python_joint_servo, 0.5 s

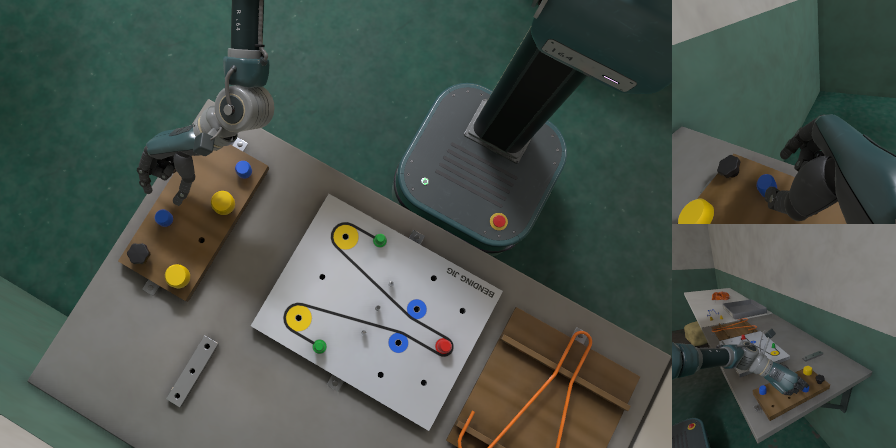R joints 54 83 -83 106 11 -54 160, 544 -481 88, 72 11 -69, 15 -99 0, 23, tips 15 20 124, 15 74 126, 6 44 74, -10 40 66, -22 39 60. Torso joints 692. Base. Camera 622 -97 1184, -16 -9 -98, -50 87 0
arm.servo_j([0.948, 1.449, -1.451, 1.842, 0.186, -0.949, 2.800])
arm.gripper.move(0.023)
arm.move_thumb(0.015, 0.020, 0.124)
arm.move_index(0.015, 0.074, 0.126)
arm.move_middle(0.006, 0.044, 0.074)
arm.move_ring(-0.010, 0.040, 0.066)
arm.move_little(-0.022, 0.039, 0.060)
torso.move(0.692)
base.move(0.000, 0.000, 0.000)

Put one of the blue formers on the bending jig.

arm.servo_j([0.992, 1.346, -1.545, 1.737, 0.148, -0.951, 2.853])
arm.move_thumb(0.015, 0.021, 0.124)
arm.move_index(0.015, 0.073, 0.126)
arm.move_little(-0.021, 0.039, 0.060)
